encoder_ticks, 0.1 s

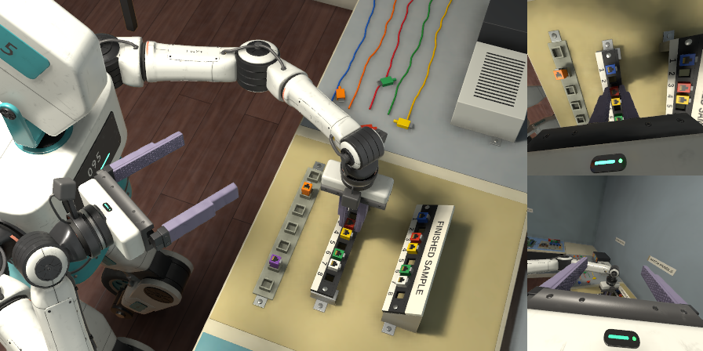R joints 74 31 -9 131 -102 81 21, 392 -59 473, 57 82 -7, 82 -55 14, 128. L joints 87 20 -78 59 -98 97 123, 597 164 48, 0 0 -100, 100 -8 0, 22. Torso joints 276. Camera 674 -593 1329, -18 53 -83, 95 30 -2
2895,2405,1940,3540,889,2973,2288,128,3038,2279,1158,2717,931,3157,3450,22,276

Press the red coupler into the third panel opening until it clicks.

2893,2406,1941,3542,888,2973,2289,128,3042,2273,1159,2703,934,3163,3442,0,277
